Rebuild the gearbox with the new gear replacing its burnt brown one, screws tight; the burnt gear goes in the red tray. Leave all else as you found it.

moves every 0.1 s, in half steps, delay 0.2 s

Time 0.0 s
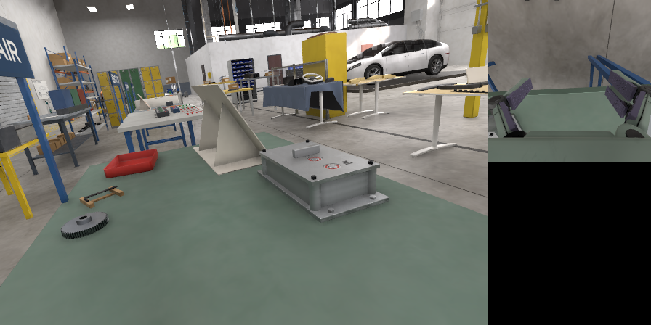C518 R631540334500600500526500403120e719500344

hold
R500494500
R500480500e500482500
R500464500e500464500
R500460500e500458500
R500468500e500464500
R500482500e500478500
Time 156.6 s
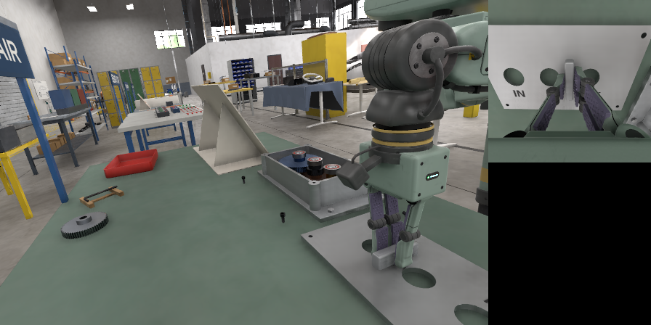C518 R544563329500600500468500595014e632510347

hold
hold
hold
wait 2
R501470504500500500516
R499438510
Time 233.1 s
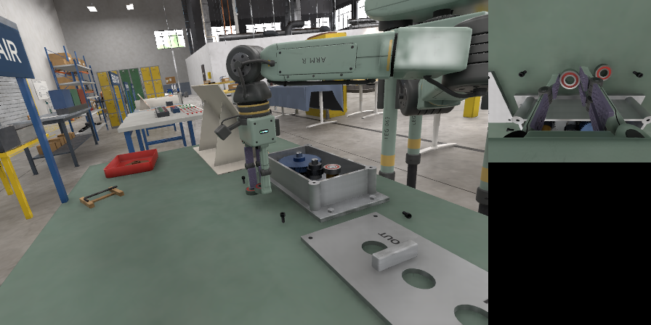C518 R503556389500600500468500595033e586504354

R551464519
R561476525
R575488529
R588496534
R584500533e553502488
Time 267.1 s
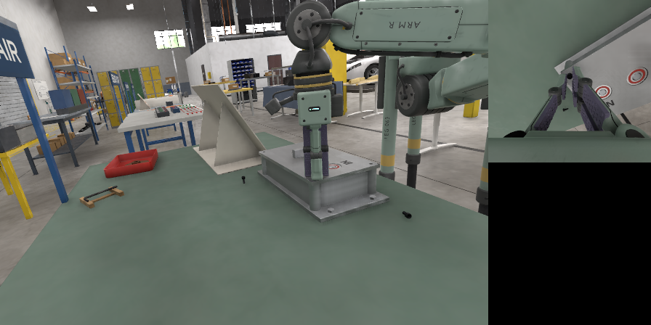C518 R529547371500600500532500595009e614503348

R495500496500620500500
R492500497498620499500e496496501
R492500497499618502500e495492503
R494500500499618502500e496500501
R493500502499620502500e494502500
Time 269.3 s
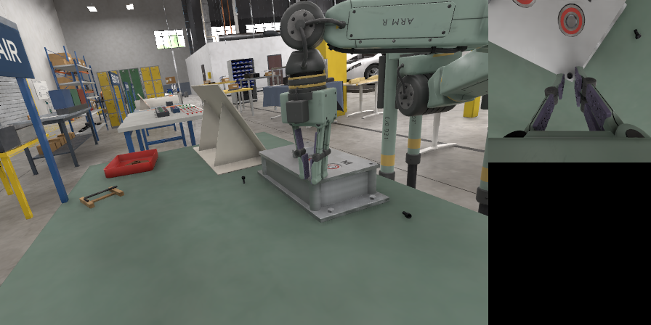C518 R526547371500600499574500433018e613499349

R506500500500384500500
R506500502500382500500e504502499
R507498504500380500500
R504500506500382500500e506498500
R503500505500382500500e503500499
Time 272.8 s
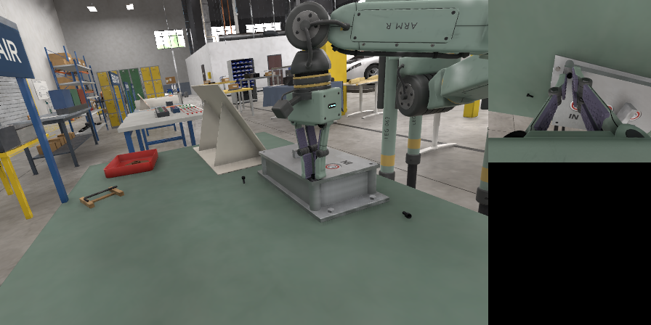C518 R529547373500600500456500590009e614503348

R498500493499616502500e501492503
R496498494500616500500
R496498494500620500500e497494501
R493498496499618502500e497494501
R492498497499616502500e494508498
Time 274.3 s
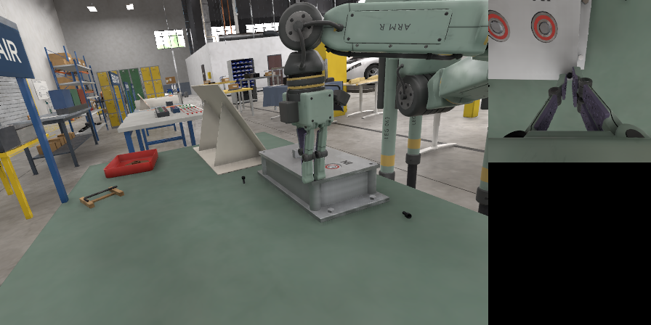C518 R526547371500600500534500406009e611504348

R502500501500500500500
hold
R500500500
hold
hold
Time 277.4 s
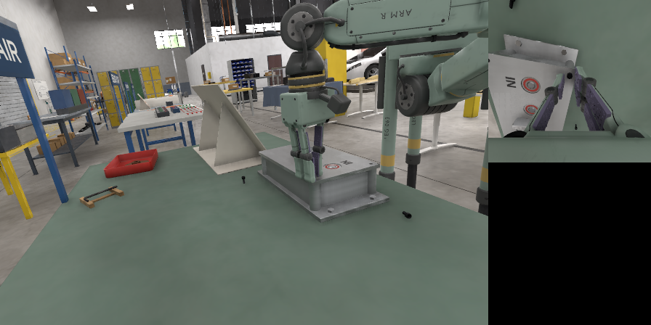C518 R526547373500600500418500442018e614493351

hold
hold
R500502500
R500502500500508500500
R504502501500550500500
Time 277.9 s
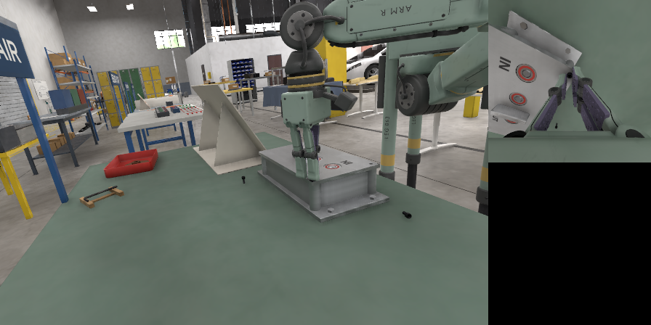C518 R526547373500600500432500427009e614490352

R506502502500594500500
R506502502500616500500
R506502500500620500500
R507500498500620500500e496546486
R507500498500618500500
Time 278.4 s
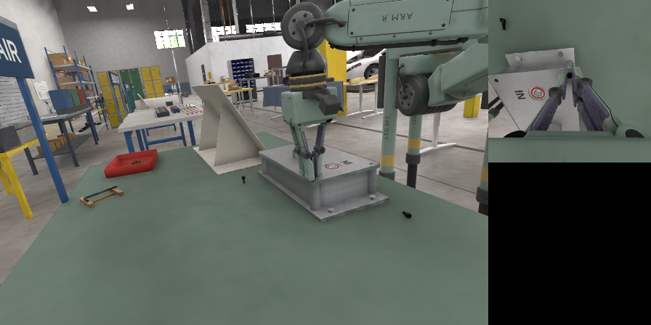C518 R527547374500600500401500489009e614496350

R506500496500616500500e499516496
R504500495500618500500e505506497
R504500493500616500500e506492502
R503500492500618500500e502498501
R501500492500618500500e503502499
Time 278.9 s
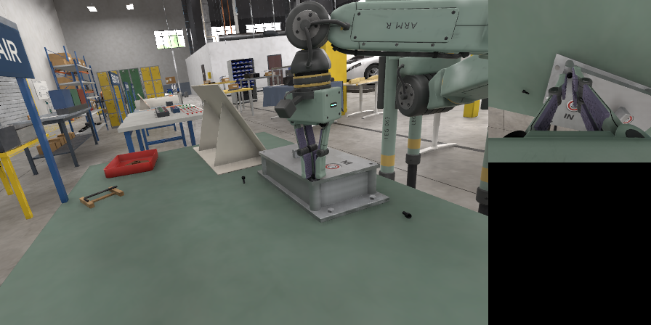C518 R529547373500600500447500585009e614504348

R498500493500618500500e502498501
R498500493499618502500
R496500494499620502500e500498500
R496500494500618500500
R495500496500616500500e497490503
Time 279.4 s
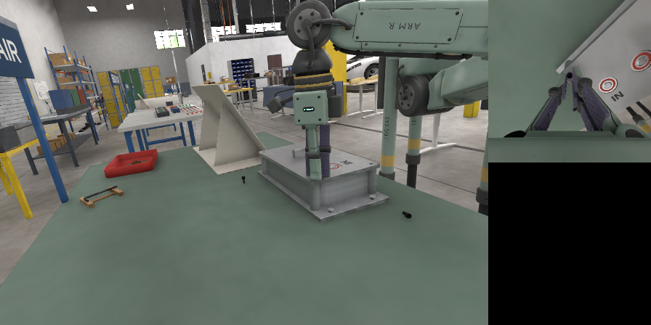C518 R529547371500600501554500584009e614504348

R492500497499618502500
R494500500499618502500e496498501
R494500500500618500500e495492503
R493500502500618500500
R494500504499620502500e493498502
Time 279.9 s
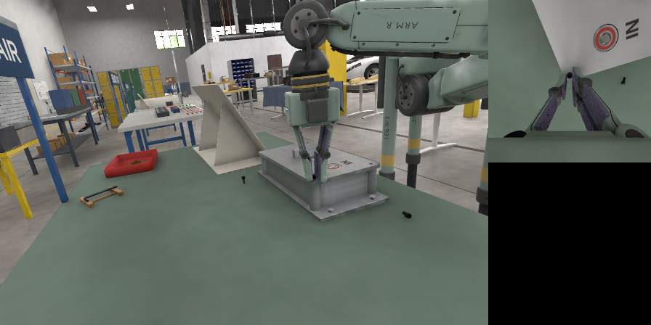C518 R527547370500600500599500489009e613503348

R494500504499620502500
R496500505499618502500e492512497
R498500506500612500510e497494501
R499500504500568500509
hold
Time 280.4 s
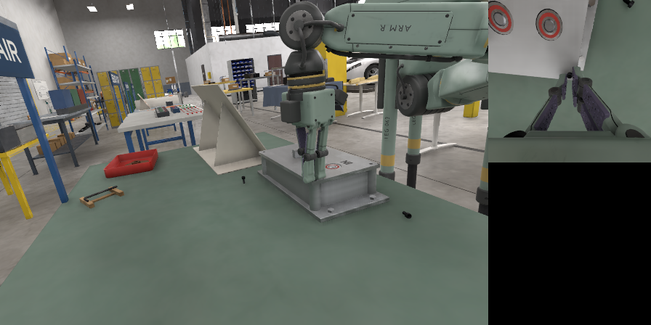C518 R526547371500600500534500406009e611505348

hold
hold
hold
R501500498500450500500
R502500494500400500500e513464511
R504500493500382500500
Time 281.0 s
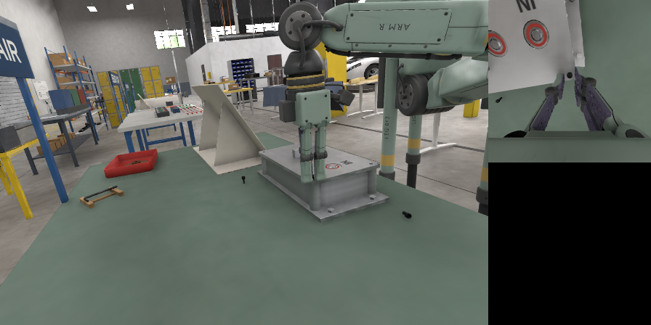C518 R526547372500600500514500401018e611504348

R506500496500384500500
R505500497500382500500e510476508
R505500497500380500500e508490503
R506500500502384501500e506500500
R506500500500384500500e506500500
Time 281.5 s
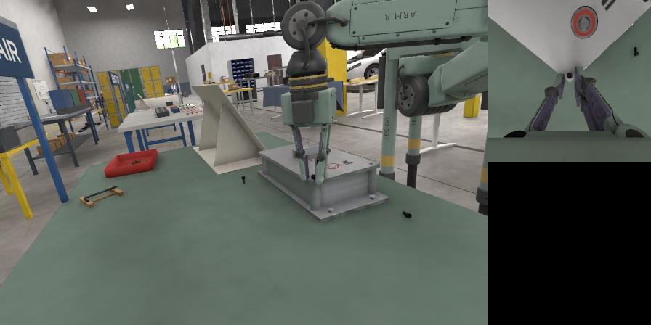C518 R527547370500600500593500463018e614495351

R506500502500382500500e506500500
R505498504500380500500e504500499
R505500504500382500500e504500499
R505500504500380500500e506498500
R503500505500380500500e502498501
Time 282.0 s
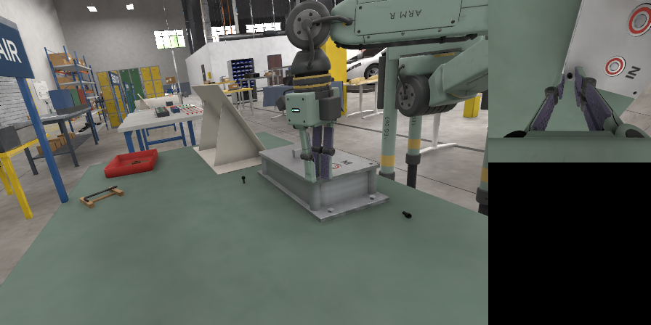C518 R528547371500600500575500567018e616495351

R500500506500382500500e500498500
R500500506500380500500e497498501
R498500506500380500500e497498501
R496500505500382500500e494506498
R496500505500380500500e496500501
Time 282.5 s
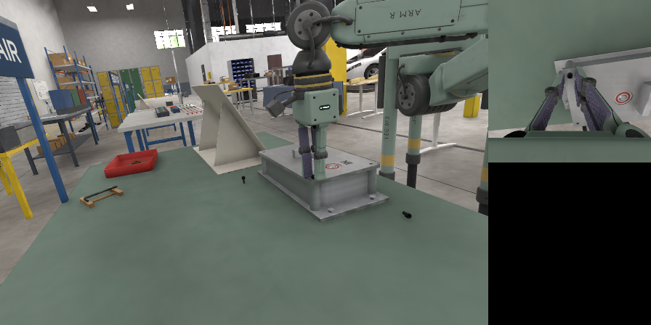C518 R529547372500600500482500598018e616494351

R494500504500382500500e494506498
R494500504500382500500e494498500
R493500502502382501500e494504498
R494500500500382500500e495494503
R494500498500382500500e494502500
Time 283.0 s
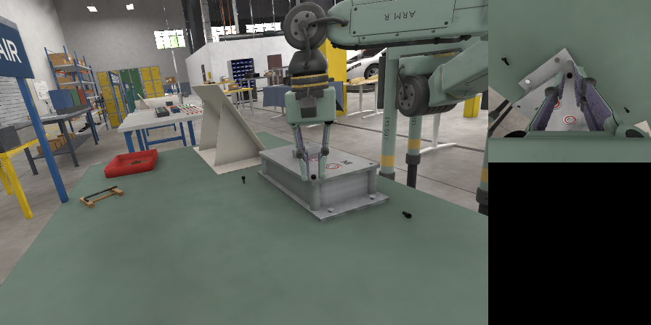C518 R528547373500600500404500527018e615494351

R495500496500388500482e496498501
R497500497500432500500
R498500499500476500500
R500500500
hold
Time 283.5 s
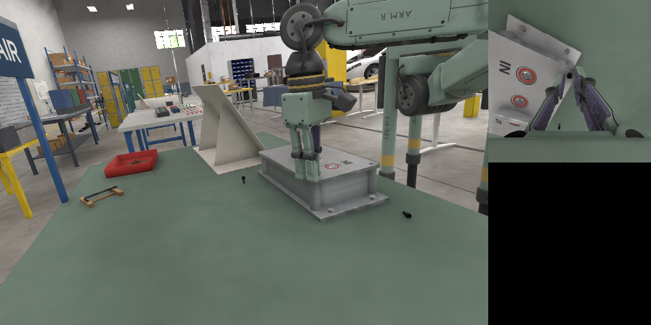C518 R526547373500600500429500430016e613493351

hold
R500500500500508500500
R502500501500550500500
R505500504500596500500
R506500502500616500500
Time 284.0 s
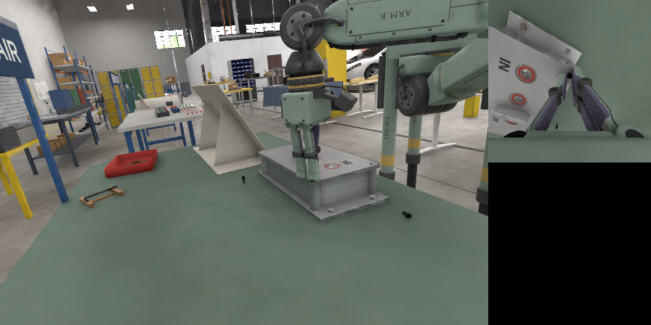C518 R526547373500600500430500428009e614493351

R506500500500618500500e496544486
R507500498500618500500
R507500498500620500500e501514496
R506500496500618500500
R506500496500620500500e508494501
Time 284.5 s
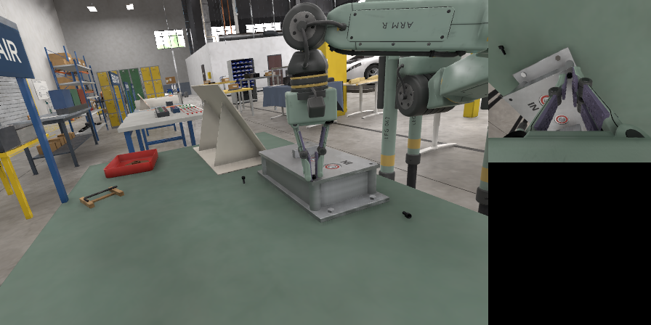C518 R528547373500600500402500522009e613503348

R504500493500620500500e506494502
R503500492500620500500e504496501
R501500492500618500500e502498501
R500500494500618500500e503502499
R498500493499618502500e502498501
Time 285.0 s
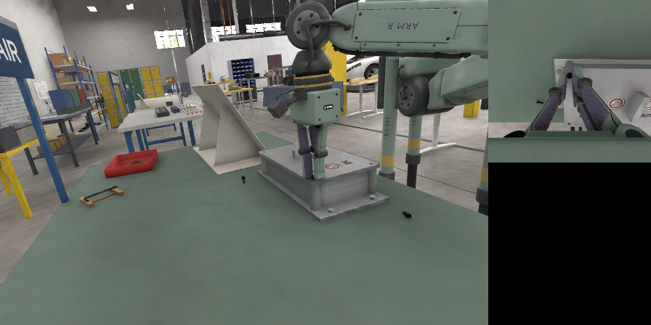C518 R529547372500600500467500594009e614503348

R496500492499620502500
R496500494498620499500e497496501
R495500496498620499500
R494500498499618502500e497494501
R492500497500616500500e497494501
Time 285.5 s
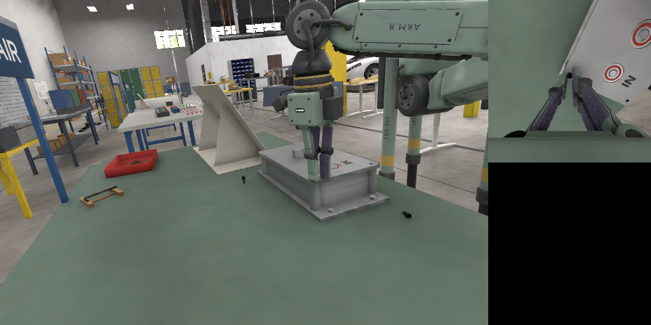C518 R528547371500600501571500570009e614504348

R494500500500618500500e493496502
R493498502500618500500e493496502
R495498503499618502500
R494498504499618502500e496498501
R496498505500620500500e493496502
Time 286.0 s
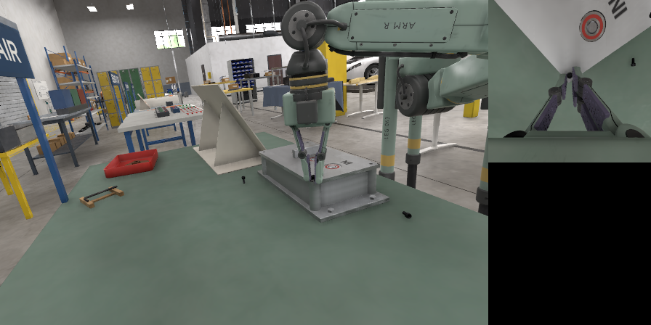C518 R526547370501600500590500456009e612503348

R498498506500610500510
R499498504500570500509
hold
hold
R500502500500500500500
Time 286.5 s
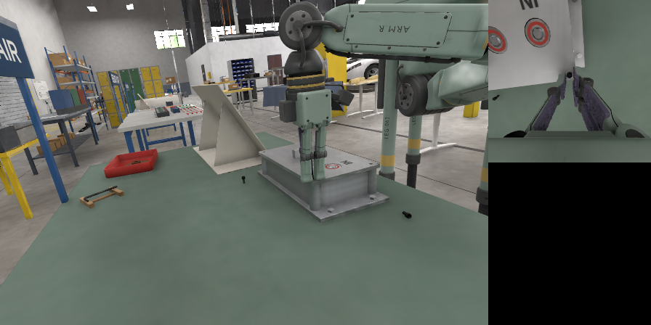C518 R526547372500600500515500401015e610506347

hold
hold
hold
R501500498500450500500
R501500496500400500500
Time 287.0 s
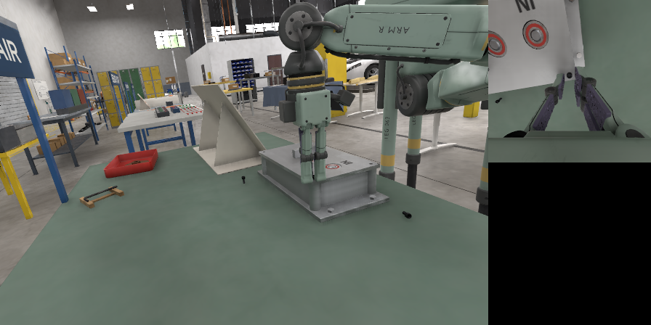C518 R526547372500600500514500401018e610506347

R504498495500382500500e516460510
R504498493500382500500
R506500496500382500500
R505500497500382500500
R507500498500380500500e511486506
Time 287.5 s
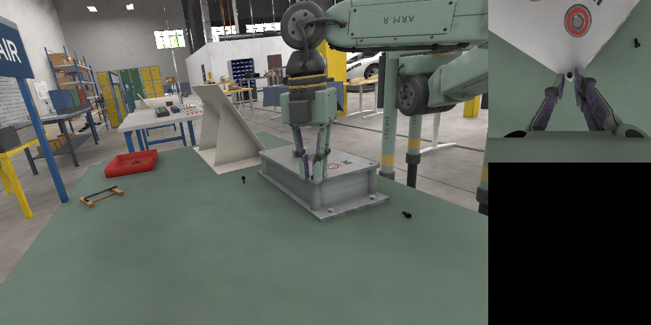C518 R526547370500600500587499451018e613498349

R506500500502378501500
R506500502502380501500e507504498
R505498504500380500500e504500499
R505502504500380500500e503506497
R505500504500382500500e506494502
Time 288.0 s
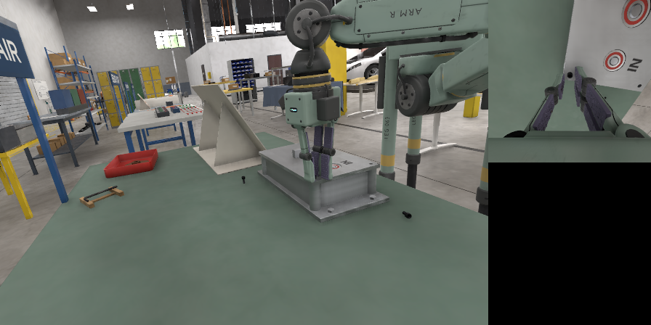C518 R528547371500600501581500558018e616494351

R503500505500382500500e502500501
R502500507500382500500e498504499
R499500508500380500500e496504499
R498500506500382500500e497496501
R496500505500384500500e496500501
